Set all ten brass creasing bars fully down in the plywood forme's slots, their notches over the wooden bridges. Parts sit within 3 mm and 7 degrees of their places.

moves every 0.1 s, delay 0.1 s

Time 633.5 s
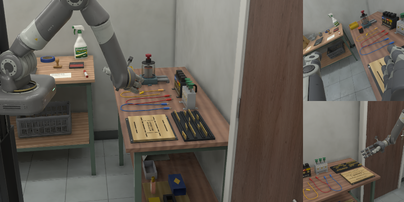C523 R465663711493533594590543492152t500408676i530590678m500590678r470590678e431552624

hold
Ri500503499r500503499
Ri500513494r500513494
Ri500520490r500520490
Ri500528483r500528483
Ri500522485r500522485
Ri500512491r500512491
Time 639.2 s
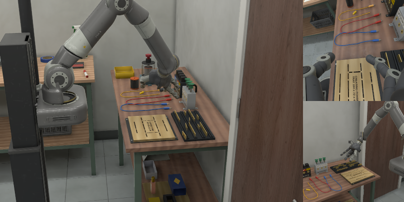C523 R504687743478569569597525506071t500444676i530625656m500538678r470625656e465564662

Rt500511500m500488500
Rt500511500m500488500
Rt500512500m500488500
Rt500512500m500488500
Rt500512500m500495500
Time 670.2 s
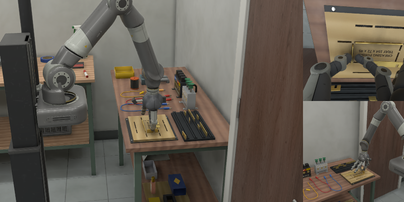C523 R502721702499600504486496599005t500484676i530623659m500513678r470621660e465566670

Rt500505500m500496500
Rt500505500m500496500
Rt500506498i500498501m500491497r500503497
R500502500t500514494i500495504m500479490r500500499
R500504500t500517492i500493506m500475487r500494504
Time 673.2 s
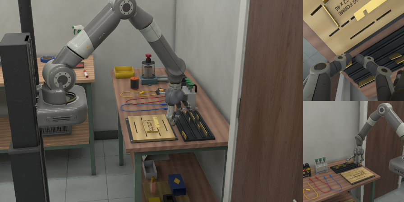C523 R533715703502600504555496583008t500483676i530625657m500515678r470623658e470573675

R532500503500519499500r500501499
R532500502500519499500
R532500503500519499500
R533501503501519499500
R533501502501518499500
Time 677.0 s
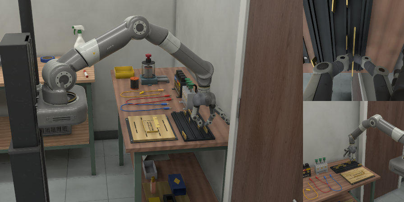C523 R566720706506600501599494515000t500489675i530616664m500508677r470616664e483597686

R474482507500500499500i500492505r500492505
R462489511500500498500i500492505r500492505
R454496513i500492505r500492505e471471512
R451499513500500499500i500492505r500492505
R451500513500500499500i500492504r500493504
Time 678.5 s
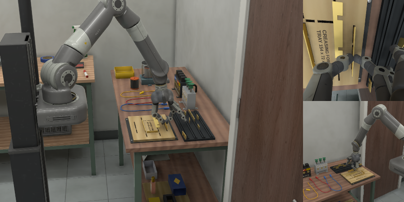C523 R518723720512599503598488515000t500489675i530595676m500508677r470598676e457574697

hold
hold
R500501500501500500500
R500503500502500500500
R500504500
R500504500
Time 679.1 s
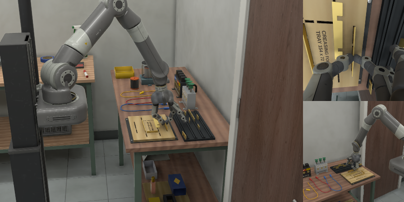C523 R518724720512599504598487514000t500489675i530595676m500508677r470598676e458574696

R499504500
R499505499
hold
R500503500
hold
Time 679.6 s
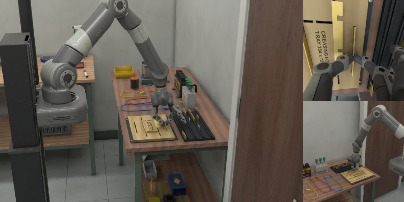C523 R518725720512599505598487514000t500489675i530595676m500508677r470598676e459575696

hold
Rt500512495m500482492
R500501500t500499500m500499500
R500499500t500498500m500501500
R500498500t500497500m500502500
R500495500m500502499
R500493502
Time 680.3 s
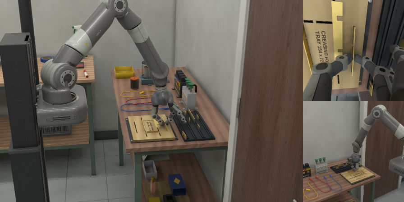C523 R518725720512599504598488514002t500486676i530595676m500511678r470598676e458574696

R500492504498500504500
R501494506496500508500t500499500i500511494m500502501r500510494
R502497505497500506500t500498500i500520489m500502501r500516490
Ri500520488m500502501r500520487
R500499500500500501500i500514490r500516489
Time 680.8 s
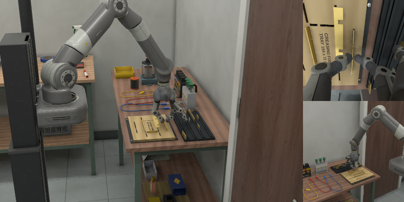C523 R518722722504600501599496515005t500484676i530608669m500513677r470608669e458576697

Ri500511491m500502500r500512491
R500500500i500508494r500507494
Rt500504500i500507495m500497500r500504496
hold
Rt500504500
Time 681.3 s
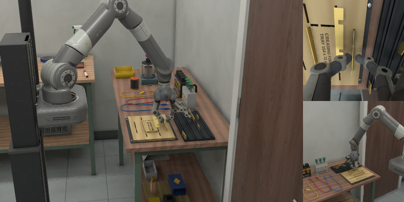C523 R518722722504600501599496515005t500485676i530624657m500513678r470622660e458576697

Rt500505500m500496500
Rm500496500
R500502500t500501500m500499500
R500505500t500506497i500497502m500490496r500503497
R500507499t500503499i500493506m500495498r500498502
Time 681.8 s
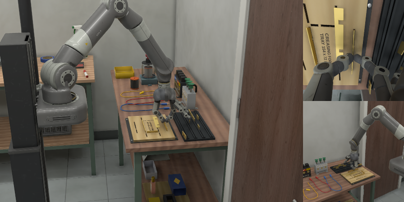C523 R518722722504600501599496515000t500489676i530625657m500510678r470620661e459576697

R499508499t500505498i500493506m500492497r500495504
R498511499i500492506m500495498r500497502
R498514499i500493505r500500499
R498514499i500496503m500494498r500501499
R498512499i500501500r500499500
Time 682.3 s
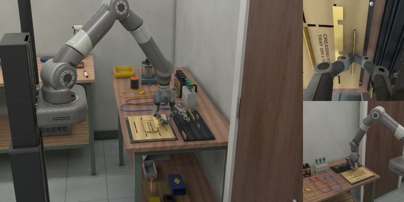C523 R518726722504600501599496515000t500491675i530615665m500508677r470615665e460578698

R499512498i500502499r500499501
hold
Ri500502498r500501499
Ri500501499
R499510499t500502500m500495499
R499503499t500501500i500499501m500498500r500501500
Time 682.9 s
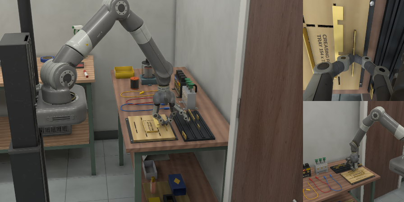C523 R518726722504600501599496515000t500491674i530616664m500508677r470616664e460578698

R499494499t500499500m500501500r500500501
R500486500t500498500m500502500r500499501
R503479502t500496500m500504500r500499501
R513479510t500494500i500504496m500504500r500504497
R525483519t500494501i500507494r500507494
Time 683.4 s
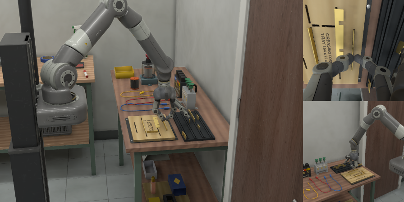C523 R520718724504600501599496515001t500488674i530616664m500512677r470617664e458575697

R534491525i500508494m500503501r500506495
R539497529500500499500t500497501r500505496
R540500530i500503497r500505496
R539500531
R536501528
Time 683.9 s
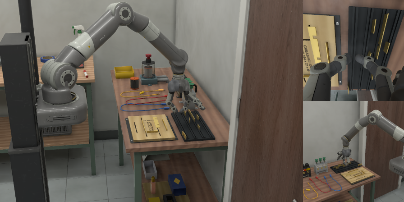C523 R539715738504600500599496515008t500484675i530623658m500515678r470623659e464585702

R532502524
R526503520
R520504515501500498500
R513505510
R507505505
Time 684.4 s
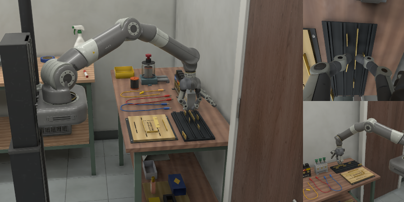C523 R554717749505600501599495515008t500483675i530624657m500515678r470624657e473604706

R503504502
hold
hold
hold
R500505500
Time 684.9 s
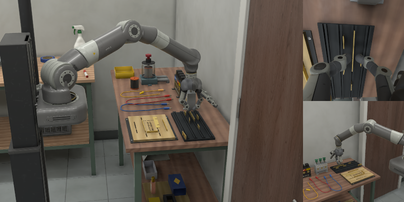C523 R555718750506600501599494515008t500483675i530624657m500515678r470624657e473606706

R500509501
R500512500
R500512500
R500510500
R500506500
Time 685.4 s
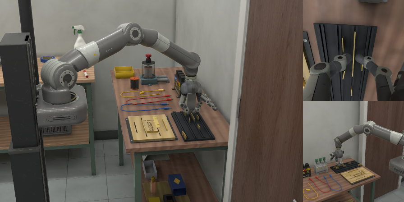C523 R555724750505600501599495515008t500483675i530624657m500515678r470624657e475609706

R500503499
hold
R500500500
hold
Rt500503500m500496500
Rt500504500m500495500
Rm500495500
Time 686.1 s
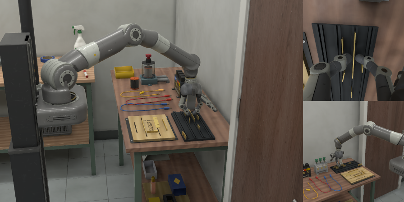C523 R555725750506600501599494515006t500484676i530624657m500513678r470624657e475610706

Rt500504500m500495500
Rt500504501m500499500
Rt500504498i500499501m500492496r500499501
R500499500t500512494i500497503m500478489r500496503
R500496500t500520489i500494505m500466480r500493506
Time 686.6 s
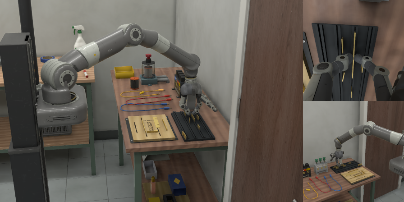C523 R555725750506600501599494515000t500488676i530624657m500510678r470624658e475610706

R500490499t500521488i500492506m500465479r500493506
R499481499t500522489i500492506m500465479r500492506
R496476498t500521489i500492506r500492506
R483479492i500492505r500492506e483470501
R468486486500500499500i500492505r500492505e475460501
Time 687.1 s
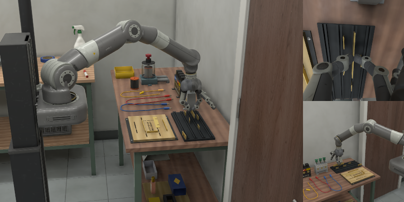C523 R553717749506600501599494514000t500489675i530613666m500508677r470613667e471600706

R457492481i500492505r500493504e472456497
R452496478499500499500i500493504r500497502e472458494
R450499476499500499500i500493504r500495503e472462493
R449500477i500493504r500495503
R449500477500500500500i500494503r500497502
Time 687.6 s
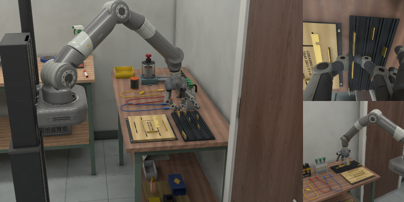C523 R528714738509600502599491515000t500489675i530602672m500508677r470604672e455578703

R450500477500500499500i500494503r500498501
R450500477
R450500477499500500500i500497502r500500499
R451500477499500500500r500499500
R451501477r500498501
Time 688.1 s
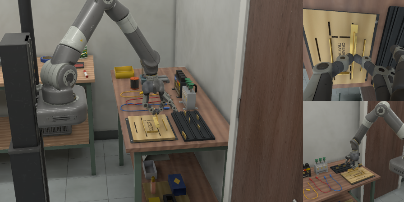C523 R500714726511599502598489515000t500489675i530595676m500508677r470601674e441563696

R455505479500500499500r500495502
R462509483
R474516489499500500500
R487521494499500500500r500498501
R495518498
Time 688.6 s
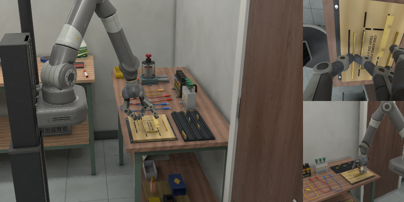C523 R480719717513599502598487515000t500489675i530595676m500508677r470596676e436562697

R499512499
R500506499
hold
hold
hold
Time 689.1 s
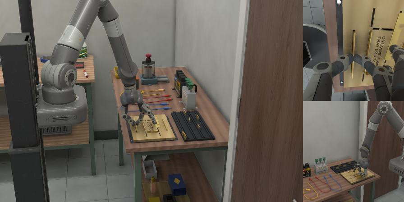C523 R480724717513599501598487515000t500489675i530595676m500508677r470595676e438564698

R500500501
hold
R499500501499501500500
hold
R500502500500500500500
R500504500
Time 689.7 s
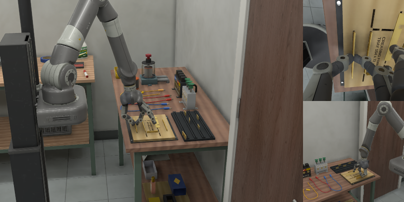C523 R479724717513599501598487514000t500489675i530595676m500508677r470595676e437564699

R501505499
R500505500
hold
hold
Rt500516492m500473485
R500501500t500505498m500490496
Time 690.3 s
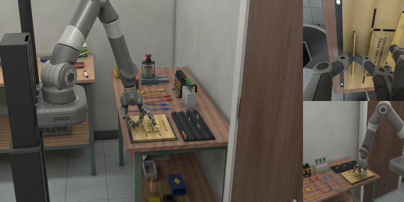C523 R480725717513599501598487514000t500490675i530595676m500509677r470595676e439565700

R500499500t500499500m500501500
R500497500t500498500m500502500
R500495499t500497500m500503500
R501493499500500501500
R502493498500500505500
R503494498500500509500t500499500i500514493m500502500r500514493
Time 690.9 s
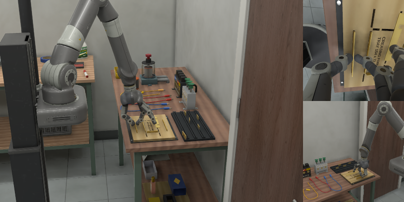C523 R480723717511599501598489514003t500486675i530595676m500512678r470595676e439563697

Rt500498500i500517491r500519489
R501498499500499502500t500498501i500517490r500522486
Ri500515490m500501500r500515490
R500500500i500513490r500512491
Rt500503500i500511491m500496500r500508493
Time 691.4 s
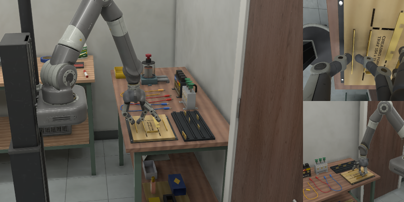C523 R480722717504600501599496515007t500484676i530614666m500514678r470617663e442563694

Rt500505500m500495500
Rt500505500
Rt500505500m500495500
Rt500502499m500496498r500503497
R500502500t500509496i500496504m500485493r500501499
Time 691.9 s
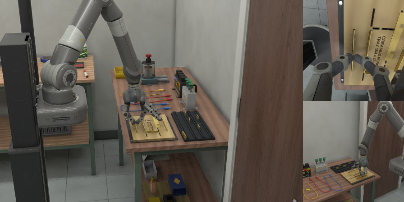C523 R480722717504600501599496515000t500488676i530624657m500509678r470621661e442563695

R500504500t500512494i500493506m500480490r500495504
R499507499t500506497i500493506m500490496r500488509
R499509499t500502499i500492506m500497499r500492506
R498511499t500502499i500493505m500496499r500500499
R498514498t500503500i500496503r500508494
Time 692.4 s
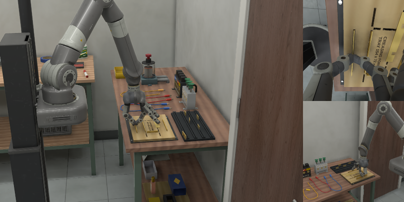C523 R480724717504600501599496515000t500491674i530616664m500505676r470608670e444565696

R498514498r500510492
R498513498i500501499r500510492
R499513499
Ri500502498r500508494
hold
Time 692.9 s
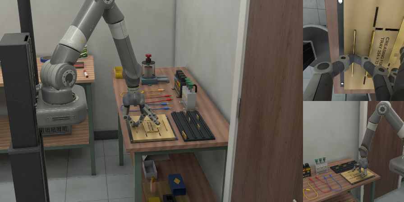C523 R480726717504600502599495515000t500491674i530614666m500506676r470613667e445565696

R499512499499500501500
hold
hold
R499503498t500502500i500501499m500496500
R500494499t500501500i500501500m500498500
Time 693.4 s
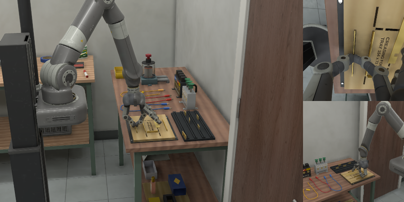C523 R480726717504600501599496515000t500491675i530615664m500506676r470620662e444565696

R501485499500501500500t500499500i500500501m500501500
R506478500500502500500t500495500i500501499m500505500r500501499
R519479504500502500500t500494500i500504497m500505500r500503498
R532485509500502500500i500505496m500505500r500504497
R543492512499503500500t500496501i500505495m500504501r500504496
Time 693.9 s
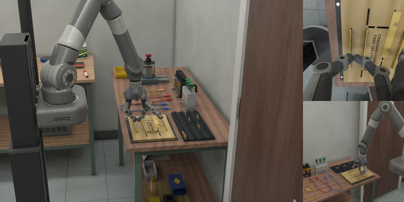C523 R486717718504600501599496512002t500486675i530616664m500511677r470620661e442562693

R549498513500503500500i500505496r500503497
R551500513500502500500i500505496r500503498
R552500512500502499500i500503497r500505496
R551500512500503499500t500499500i500504496r500503497e520522510
R551500513500503499500i500503497e521524510
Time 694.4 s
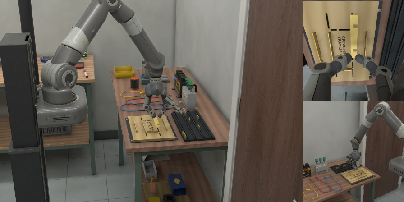C523 R510715723504600500600496508007t500484676i530622660m500514678r470623658e451570696

R551501514501502499500e523525508
R551501512501502499500
R546500511501503499500
R540501510501503499500
R533502509500502499500
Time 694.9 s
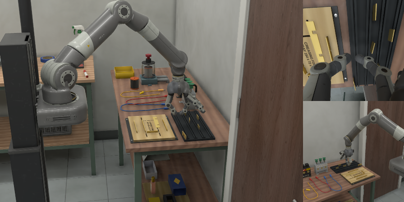C523 R540716731504600500600496502008t500483676i530624657m500514678r470624657e466587701

R526504506500502498500
R516506504501503498500
R509506502
R504504501
R501501500500501500500
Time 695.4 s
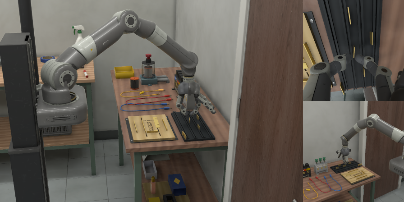C523 R550718733505600500600495498008t500483676i530625657m500514678r470624657e471594701

R499500500
hold
R500501500
R500504500
R500508501
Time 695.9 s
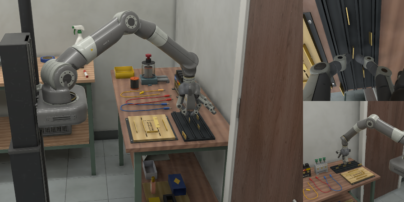C523 R551719733505600500600495497008t500483676i530625657m500514678r470624657e471595702

R500512501
R500513501
R500510500
R500506500
R500503500
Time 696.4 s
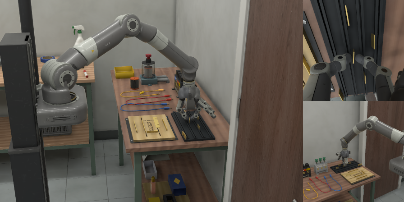C523 R551724733505600500600495497008t500483676i530625657m500514678r470624657e472598703

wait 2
Rt500505500m500495500
hold
Rm500495500
Rt500505500m500495500
Rt500504498i500499501m500493497
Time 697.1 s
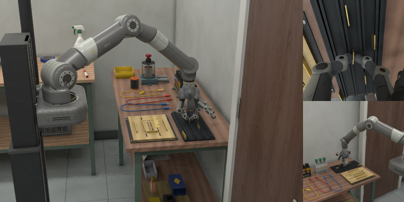C523 R551725733505600500600495497000t500487676i530625657m500511678r470624657e472599703

Rt500512494i500494505m500480490r500494505
R500499500t500520489i500493506m500468481r500493506
R500494500t500522488i500492506m500466479r500492506
R500486499i500492506m500466479r500492506
R499479499500499499500i500492506r500492506
